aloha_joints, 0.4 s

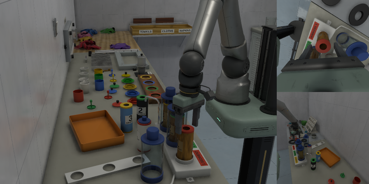R joints -33 21 16 116 -9 44 -68, 347 323 168, 1 0 -100, 84 54 0, 74. Torso joints 580. Base. Camera 635 1209 660, -12 -92 -37, -99 13 0
[-0.574, 0.367, 0.281, 2.018, -0.151, 0.774, -1.189, 0.67, 0.580, 0.000, 0.000, 0.000]

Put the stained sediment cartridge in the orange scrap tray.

[-0.580, 0.408, 0.274, 2.034, -0.169, 0.717, -1.176, 0.67, 0.580, 0.000, 0.000, 0.000]
